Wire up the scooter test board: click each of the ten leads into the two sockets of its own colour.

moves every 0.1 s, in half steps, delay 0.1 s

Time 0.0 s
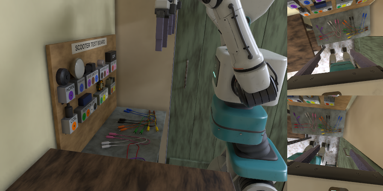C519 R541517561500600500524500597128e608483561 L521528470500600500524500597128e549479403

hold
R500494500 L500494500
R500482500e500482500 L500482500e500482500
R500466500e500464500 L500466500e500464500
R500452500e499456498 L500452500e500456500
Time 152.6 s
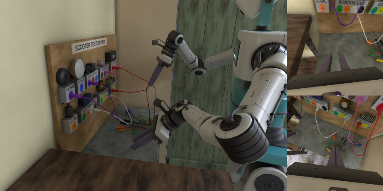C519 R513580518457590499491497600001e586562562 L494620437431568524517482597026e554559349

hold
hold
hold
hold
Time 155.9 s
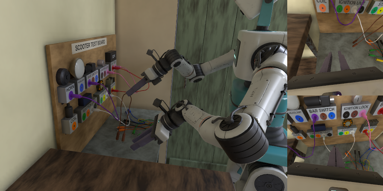C519 R483583484426565519539518590001e573566528 L494620437431568524517483597026e554559349

R470504466495514513500
R475502472496512511500
R482502478497510508500
R488500484497506508500
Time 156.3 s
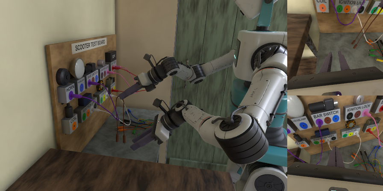C519 R477584477423559525547525585001e571564518 L494620437431568524517482597026e554559349

R494502492
R508510503499500498500
R522518514498500496500
R536528523499500494500
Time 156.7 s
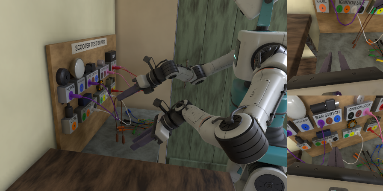C519 R477585476423558526548526584001e572566519 L494620437431568524517482597026e554559349

R547538528499500489500
R555548531497500486500
R562556536497500484500
R572558542497502481500e530532548
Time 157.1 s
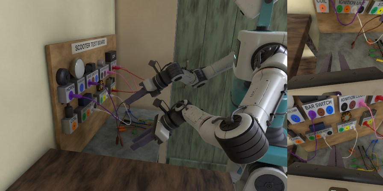C519 R488595482428565525550524583001e578574527 L494620437431568524517482597026e554559349

R578554544498502479500
R578552546497500477500
R578554544495500476500
R575560543495500476500
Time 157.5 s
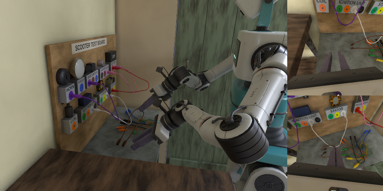C519 R505607492439576523553518583001e586581538 L494620437431568524517482597026e554559349

R572566542497500477500
R569570540497502477500e543520537
R564574535497502477500
R559578533497500479500
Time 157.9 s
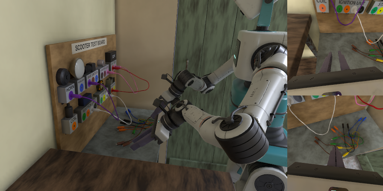C519 R521621501453586521556511582001e596586546 L494620437431568524517482597026e554559349

R553580530497500481500
R541576524498500483500
R533568517497500486500
R524556513497500490500
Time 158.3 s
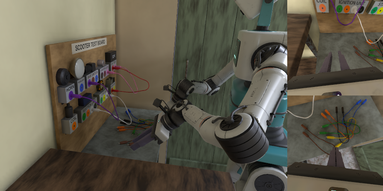C519 R531638507465592519557505582001e605590550 L494620437431568524517482597026e554559349

R518542509499500494500e513504509
R510524506
hold
hold
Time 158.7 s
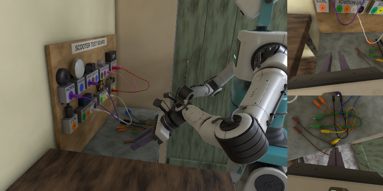C519 R535646509468593519557503582001e607591551 L494620437431568524517482597026e554559349

hold
hold
R500500500499500498521
hold
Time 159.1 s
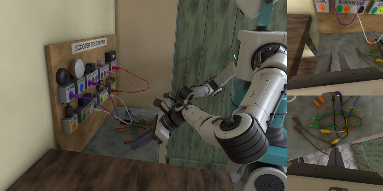C519 R535646509469593518557503582001e607591551 L494620437431568524517482597026e554559349

R500500500500500500500
hold
R500500500
hold
